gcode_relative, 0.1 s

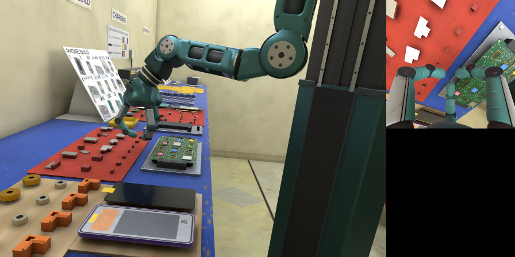R 334 -224 44, -1 0 -100, -94 35 1, 23, tips 0 -20 136, 17 10 137, -17 10 136. Base. Camera 474 457 262, -38 -89 -25, -93 37 9

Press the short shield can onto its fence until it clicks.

G91 G1 X22.8 Y-2.3 Z-0.8 A0.0 B0.1 C0.6 S22.9
